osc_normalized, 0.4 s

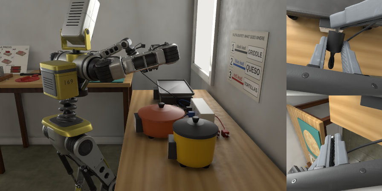R 539 -61 224, 45 60 -66, -34 -57 -75, 5. L 514 -28 214, 36 -42 -83, -79 -62 -3, 26. Base. Camera -614 -1066 504, 70 65 -29, 68 -73 -1

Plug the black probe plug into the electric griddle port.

[-0.002, -0.003, -0.004, -0.003, -0.001, -0.004, 0.57, 0.003, -0.002, -0.003, 0.000, 0.000, 0.000, 1.00, 0.000, 0.000, 0.000]
